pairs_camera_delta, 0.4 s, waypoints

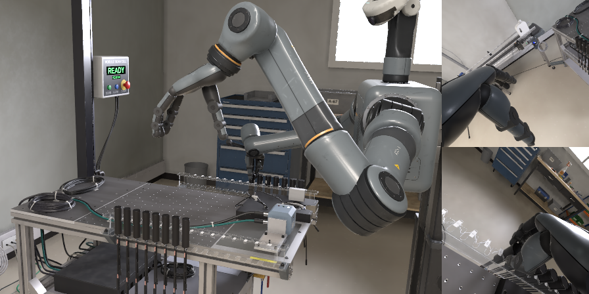R 130 119 1889, -3 98 22, 35 -19 91, 19, tips 17 27 123, 25 63 124, 6 62 124, -14 42 56. L -54 -31 864, -3 98 21, 97 8 -21, 96, tips 17 13 122, 29 -106 123, 6 -107 125, -18 -107 121. Base. Camera 570, 3 -98 -21

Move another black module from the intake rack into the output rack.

R: position x=+1 y=-24 z=-5 grip=+8 thumb thumb_x=+0 thumb_y=-5 thumb_z=+0 index index_x=+1 index_y=+5 index_z=+0 middle middle_x=+0 middle_y=+6 middle_z=+0 ring ring_x=+0 ring_y=+0 ring_z=+1 | L: position x=+0 y=+0 z=+0 | base forward=+0 left=+0 turn_left=+0.0
